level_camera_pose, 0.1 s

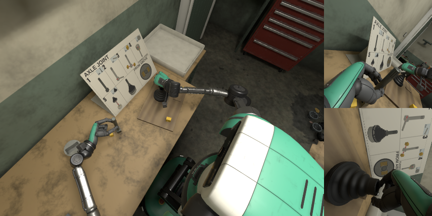R 81 797 605, 30 71 64, -91 0 42, 10, tips 15 30 125, 15 66 125, 7 43 74, -10 40 66, -21 39 60. L -163 757 293, 85 28 44, 45 3 -89, 12, tips 15 -31 124, 23 -59 124, 6 -59 125, -10 -43 56, -22 -42 51. Base. Camera 867, 8 88 46, 100 -9 0
R520699401530571564409500542010t500500500i500500500m500500500r500500500l500500500 L459689323585528544545503411012t500500500i500500500m500500500r500500500l500500500 B500500500

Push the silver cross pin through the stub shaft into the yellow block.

R520699401530571564409500542005t500504500i500496500m500500499r499500500l500500499 L459689323585528544545503411000t503479493i499510496m500509496r500501501
